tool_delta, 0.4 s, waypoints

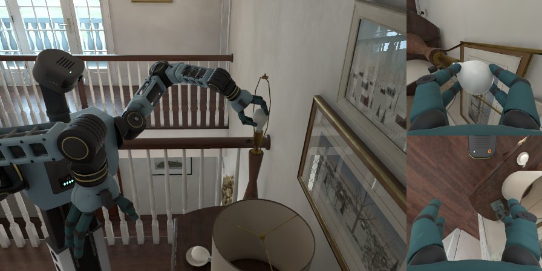R -204 498 458, 0 100 0, 68 0 73, 112, tips 19 -66 131, 19 66 131, -19 66 131, -19 -66 131. L 219 536 1055, 72 68 9, 68 -73 10, 44, tips 18 31 131, 19 -30 130, -19 -29 131, -19 31 131. Camera 1973, 1 51 86, 100 -1 0

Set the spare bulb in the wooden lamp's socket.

R499501500500500500500 L502501501498453544486t500498500i500503500m500503500r500496500
